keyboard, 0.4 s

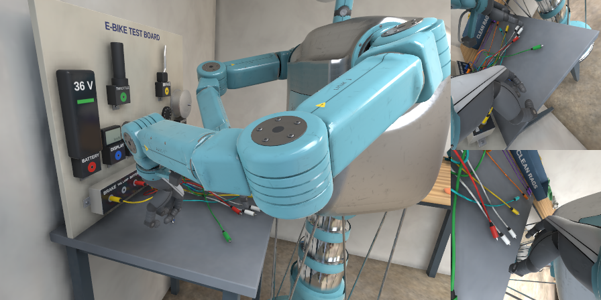R 93 356 675, 30 94 -17, 48 0 87, 49, tips 15 3 125, 15 91 126, 6 43 74. L -132 339 494, -26 94 -22, -40 -31 -86, 11, tips 18 -28 107, 17 -66 108, 6 -43 74. Base. Camera 429, 1 30 95, 100 -4 0

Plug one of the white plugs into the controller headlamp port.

R> a6 f20 w2 k2 l4 x1
